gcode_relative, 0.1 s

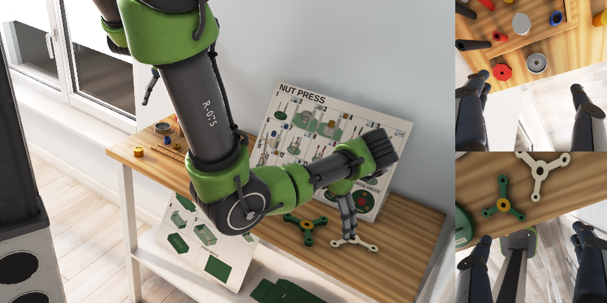R 531 -147 125, 0 0 -100, 13 -99 0, 126, tips 0 -75 146, 12 74 147, -12 74 147. L 443 593 124, 0 0 -100, -100 0 0, 126, tips 0 75 145, 12 -74 147, -12 -74 147. Base. Camera -88 -629 770, 47 70 -55, 85 -52 7

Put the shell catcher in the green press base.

T1 G91 G1 X0.2 Y0.2 Z-5.8
T2 G91 G1 X0.1 Y-0.2 Z-6.2
